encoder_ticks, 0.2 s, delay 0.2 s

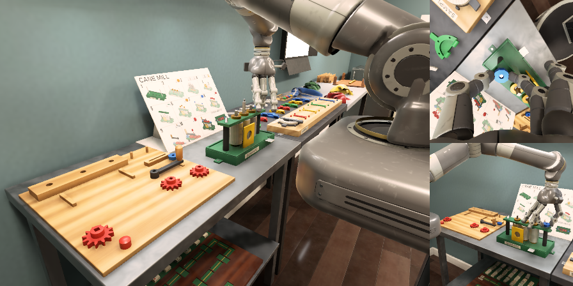R joints -3 62 -70 85 32 91 122, 551 -373 159, -2 2 -100, -74 67 2, 26, tips 0 -26 175, 30 96 176, 0 24 178, -30 108 170. Torso joints 761. Base. Camera 26 496 384, 61 -70 -37, -75 -66 0
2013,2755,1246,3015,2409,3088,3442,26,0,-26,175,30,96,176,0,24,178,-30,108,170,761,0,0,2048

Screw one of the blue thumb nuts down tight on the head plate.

2018,2742,1264,3014,2396,3071,3379,29,0,-28,176,30,95,176,0,26,178,-30,108,170,761,0,0,2048
